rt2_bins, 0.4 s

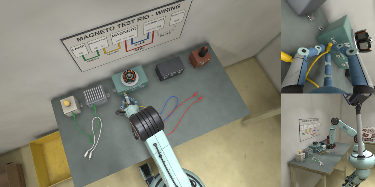R 535 56 865, 92 -2 -40, 18 -87 46, 21, tips 0 -18 147, 16 9 146, -17 9 146. Base. Camera 179 115 2003, 29 -13 -95, -38 -93 1

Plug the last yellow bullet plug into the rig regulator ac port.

0 110 129 142 126 148 137 214 128 127 128 128 128 128 128 128 128 128 128 128
